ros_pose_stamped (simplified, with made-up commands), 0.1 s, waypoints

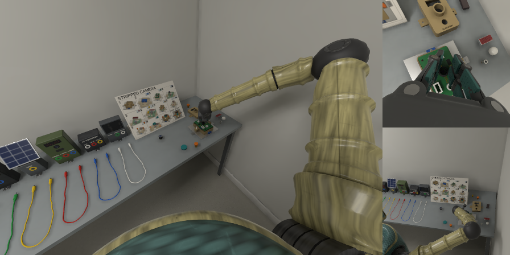R 814 -282 81, 56 -18 -81, -30 -95 0, 22. Base. Head -14 42. Camera 132 -21 651, 72 -18 -67, -24 -97 0
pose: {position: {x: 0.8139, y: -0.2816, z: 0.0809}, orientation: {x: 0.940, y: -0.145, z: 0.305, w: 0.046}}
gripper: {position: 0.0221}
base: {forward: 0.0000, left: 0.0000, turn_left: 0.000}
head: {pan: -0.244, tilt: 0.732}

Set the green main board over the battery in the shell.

pose: {position: {x: 0.8135, y: -0.2817, z: 0.0695}, orientation: {x: 0.940, y: -0.144, z: 0.305, w: 0.047}}
gripper: {position: 0.0118}
head: {pan: -0.240, tilt: 0.732}
